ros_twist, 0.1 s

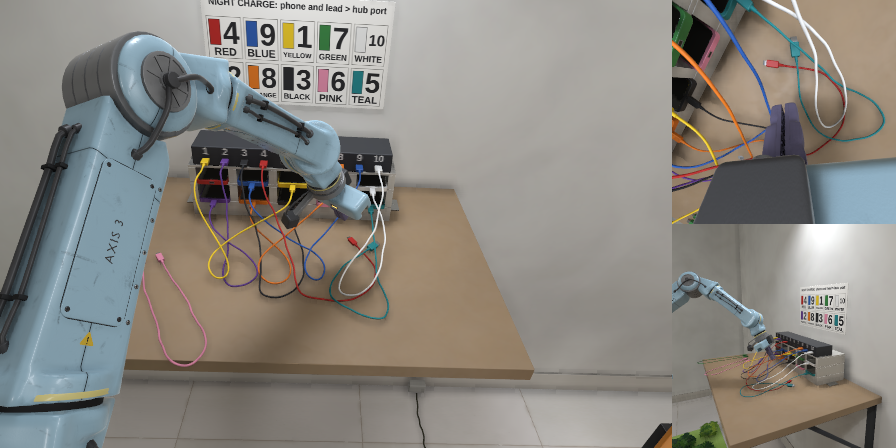R 732 -6 124, 46 -17 -87, -35 -94 0, 2. Camera 15 -242 609, 78 27 -56, 36 -93 5

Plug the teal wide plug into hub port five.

twist: {linear: {x: 0.083, y: -0.034, z: -0.139}, angular: {x: 0.00, y: 0.00, z: 0.00}}
gripper: {position: 0.006}
